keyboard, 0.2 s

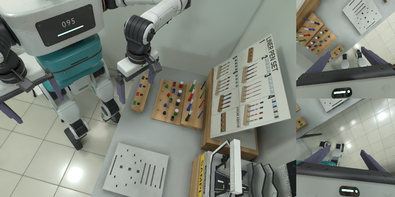R -318 555 319, 0 100 0, -75 0 -66, 128. L 0 558 410, 0 100 0, -73 0 -68, 128. Base. Camera 817, 6 83 56, 100 -7 0

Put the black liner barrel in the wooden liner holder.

L> d26 f23 w2 q6 x40
